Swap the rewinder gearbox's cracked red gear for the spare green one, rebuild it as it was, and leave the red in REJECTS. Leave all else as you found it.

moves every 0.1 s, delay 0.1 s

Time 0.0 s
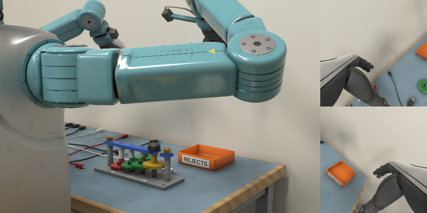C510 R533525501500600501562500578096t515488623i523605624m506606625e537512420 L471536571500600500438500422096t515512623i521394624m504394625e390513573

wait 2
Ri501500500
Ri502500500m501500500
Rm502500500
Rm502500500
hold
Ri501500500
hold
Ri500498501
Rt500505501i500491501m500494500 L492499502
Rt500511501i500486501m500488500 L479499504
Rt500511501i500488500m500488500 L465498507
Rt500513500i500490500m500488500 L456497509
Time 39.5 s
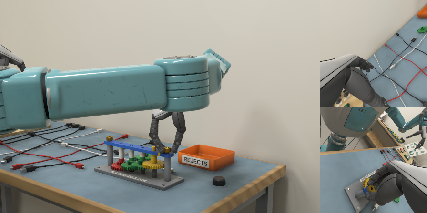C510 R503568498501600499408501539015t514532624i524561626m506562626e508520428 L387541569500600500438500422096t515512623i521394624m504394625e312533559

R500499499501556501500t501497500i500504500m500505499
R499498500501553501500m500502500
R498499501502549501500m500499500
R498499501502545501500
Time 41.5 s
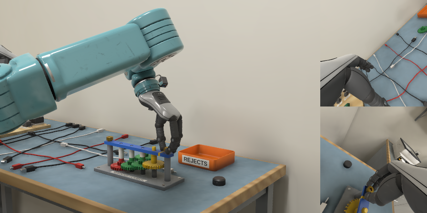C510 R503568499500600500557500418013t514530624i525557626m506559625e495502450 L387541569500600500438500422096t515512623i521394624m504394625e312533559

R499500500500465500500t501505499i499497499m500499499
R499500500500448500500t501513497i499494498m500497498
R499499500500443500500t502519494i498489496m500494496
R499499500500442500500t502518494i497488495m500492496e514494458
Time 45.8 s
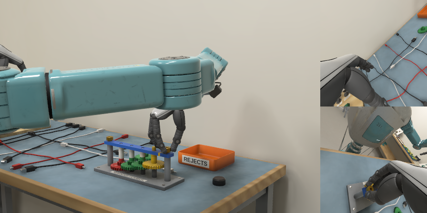C510 R503567499500600500400500497009t515533624i526557626m506558626e505521437 L387541569500600500438500422096t515512623i521394624m504394625e312533559

R501501498500525500500t500498500i499502500m500502500
R501501499500545500500t500497500i500502500m500502500e511500455
R501500498500555501500t500494500i500510499m500507499
R501499499501557501500t500496500i499510498m500507498
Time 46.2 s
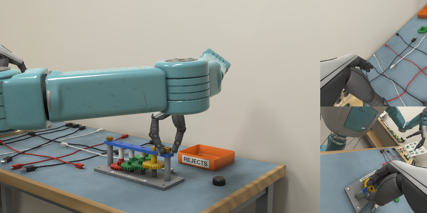C510 R503568498501600500408501539016t515530624i526560626m507562626e508521428 L387541569500600500438500422096t515512623i521394624m504394625e312533559

R500499500501556501500t500499500i498507499e501493450
R499499500502554501500i499501500m499502500
R498499500502550501500m500499501
R498499500501546501500i500498500m500498501
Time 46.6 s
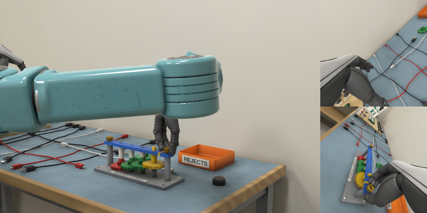C510 R503568498501600499463501593025t515528624i524568625m506568625e509519408 L387540569500600500438500422096t515512623i521394624m504394625e312533559

R498499500501544501500
R498500500500545501500
R499500500500546501500
R500499501501549500500
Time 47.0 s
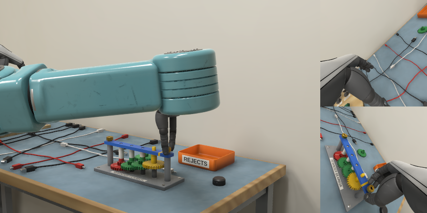C510 R503568498500600499527501596023t515528624i524566625m507566625e508516402 L387540569500600500438500422096t515512623i521394624m504394625e312533559

R501499501501554500500e501490532
R500499502501557500500
R500500502500558500500
R501501501500558500500e492490556
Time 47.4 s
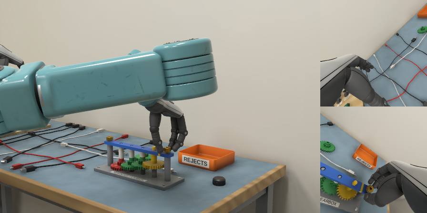C510 R503567498500600500587500550023t515528624i524566625m507566625e508513414 L387541569500600500438500422096t515512623i521394624m504394625e312534559

R500501501500558501500t500501500m500498500
R500500500499558501500t500505500i500495500m500495500e483483551
R500502500499557501500m500495500e477471547
R501500500499558500500t500505500i500495500m500494500e473469544
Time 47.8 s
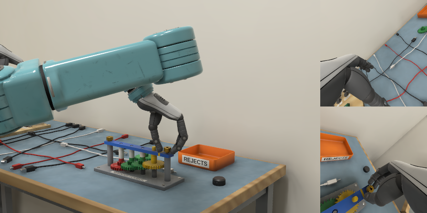C510 R503568498499600500595501470018t515530624i524564625m507563626e504509436 L387541569500600500438500422096t515512623i521394624m504394625e312533559

R501499500500557500500t500499500i500495500m500494500
R500499501500540499500t500499500i500495500m500494500
R500501500i500495500m500499500
R500500500500486500500i500495500
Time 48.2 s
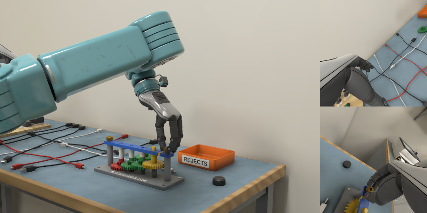C510 R503568498500600500557500418012t515530625i524558626m507557626e496503450 L387541569500600500438500422096t515512623i521394624m504394625e312533559

R500500500500460500500t501507498i499498499m499496498
R499500500500446500500t501514496i498495498m499492497
R499500500500443500500t502519493i498493496m499489495e513490462
R499499500500443500500t501519493i498491496
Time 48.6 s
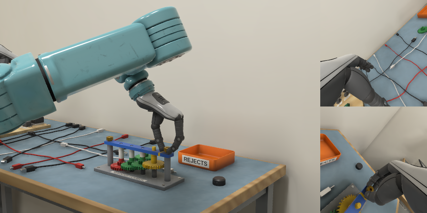C510 R503568498500600500592500461009t516533624i524557625m506556625e499501444 L387541569500600500438500422096t515512623i521394624m504394625e312533559

R499499500500442500500i498490496
R499498499500442500500t500517494e514508446
R499498499500443500500
R499499499500445500500t499517494e507513448
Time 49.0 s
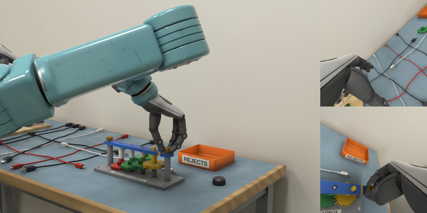C510 R503568498500600500591500542007t517534624i524558625m506556625e505501424 L387540569500600500438500422096t515512623i521394624m504394625e312533559

R499499499500446500500
R499499499500450500500
R500499499500455500500
R500499499500458501500
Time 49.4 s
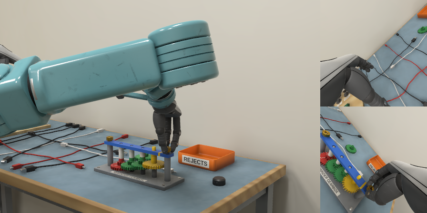C510 R503568498501600500538500593007t516535623i524558625m506556626e507507406 L387541569500600500438500422096t515512623i521394624m504394625e312533559

R500499499500459501500
R501499500500460500500e503517504
R501499500499459500500t499515495m500489495e505523512
R501499499499454501500
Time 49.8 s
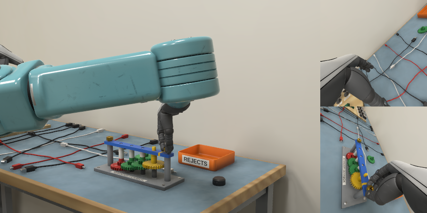C510 R503568498501600501479500598007t516535623i524558625m506556626e507512403 L387541569500600500438500422096t515512623i521394624m504394625e312533559

R501500499499449501500
R501500499499445501500
R500500499498443500500
R500500499498442500500
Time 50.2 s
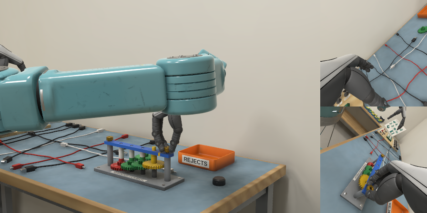C510 R503567499501600501419500558007t516535624i525558626m506557626e509519416 L387541569500600500438500422096t515512623i521394624m504394625e312533559

R500500499498444501500e487498557
R500500499498461501500
R501500498498483500500
R501500498499496500500
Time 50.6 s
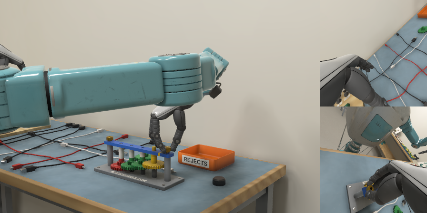C510 R503567499500600501400500497007t515535624i524557625m506557626e505519437 L387541569500600500438500422096t515512623i521394624m504394625e312533559

hold
hold
R500500500500500500500
hold
hold
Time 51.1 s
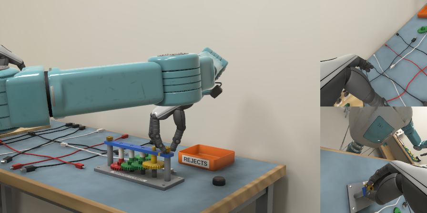C510 R503567499500600502400500495007t515535624i524557625m506557626e505519437 L387541569500600500438500422096t515512623i521394624m504394625e312533559

hold
R500500500500500500500
hold
hold
hold
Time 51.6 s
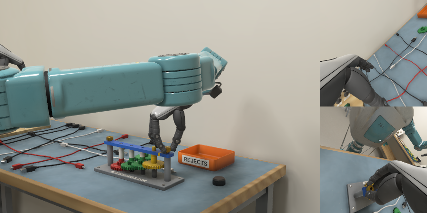C510 R503567499501600503400501494007t515535624i524557625m506556626e505519437 L387540569500600500438500422096t515512623i521394624m504394625e312533559

R501500499498502501500t500512496i498491497m499491495
R501500499497503501500t500505499i499497499m500496499
R501500499498503501500t500499500i500501500m500501500
R501500499499507501500t500499500i500501500
R501500499499525501500t500498500i500502500m500501500
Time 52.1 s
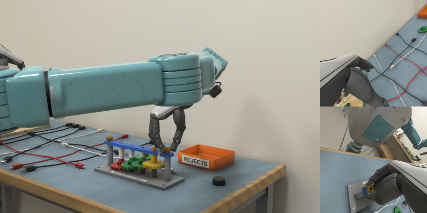C510 R503567499501600501400501497009t515534624i525559626m506558626e505519437 L387541569500600500438500422096t515512623i521394624m504394625e312533559

R500500498499545501500t500497500i500502500m500501500e511499457
R500500498500556501500t500495500i499505499m500505499
R500500499500558501500i499506499m500507498
R499500500501556502500i499506499e501494452
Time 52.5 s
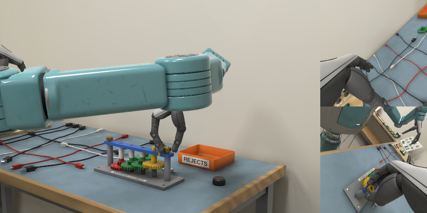C510 R504567498502600500412501548017t515531624i525562626m506563627e508519422 L387541569500600500438500422096t515512623i521394624m504394625e312533559

R498499500501554502500i499502500
R497498499501550502500m500499500
R498499500501545502500m500499500
R499500500501543501500i500499500e497488490
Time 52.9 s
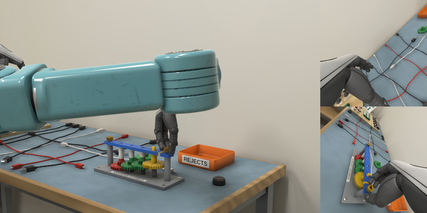C510 R503567498501600499471501596024t515528624i524567625m506567625e508516405 L387540569500600500438500422096t515512623i521394624m504394625e312533559

R499501500500543501500
R499499501500544501500
R500500501500547501500
R500500502501551500500
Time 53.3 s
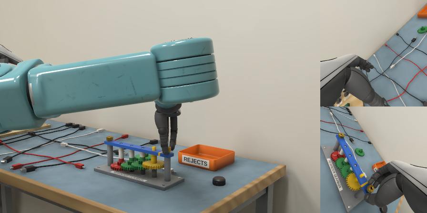C510 R503568498500600499532501595023t515528624i523566625m506566625e507512404 L387540569500600500438500422096t515512623i521394624m504394625e312533559

R500500501501554500500
R500500501500556500500
R501500501500558500500e493490555
R500501501500558500500
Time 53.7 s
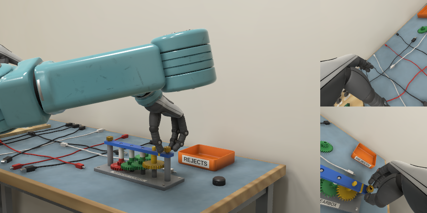C510 R503567498500600500588500547023t515528624i523566625m506566625e507509418 L387540569500600500438500422096t515512623i521394624m504394625e312533559

R500500501499558500500t501504500i500496500m500496500e485489552
R500501500499558501500e479481550
R500500500500558500500i500496500m500495500e476478544
R500500500500557500500t500503500i500496500m500495500e477484539
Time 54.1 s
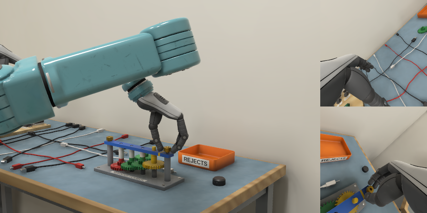C510 R503568498500600500594500466018t515531624i524563625m506564625e501504440 L387540569500600500438500422096t515512623i521394624m504394625e312533559

R501499500500546500500t500498500i500496500m500495500
R501500500500524500500i500496500m500495500e493500514
R500501500500496500500i500496500m500495500
R500500500500467500500t500503500i500499500m500499500
